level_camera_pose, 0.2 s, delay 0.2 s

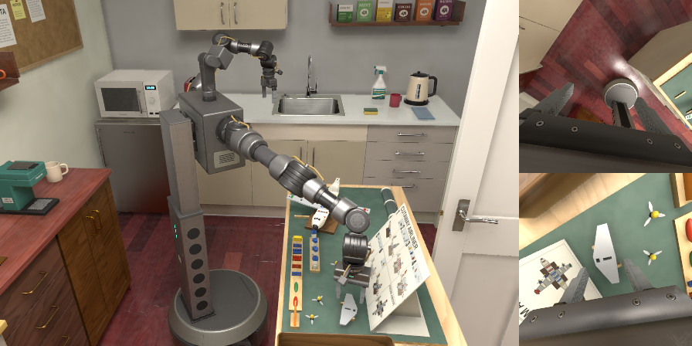R 276 993 1010, 0 100 0, -94 0 33, 64. L 38 696 2255, 0 100 0, 44 0 -90, 110. Base. Camera 1080, -1 46 89, 100 2 0
R569748502500600500406500533064 L510674814500600500544500410110 B500500500

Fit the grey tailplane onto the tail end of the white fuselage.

R570754503500600500405500533064
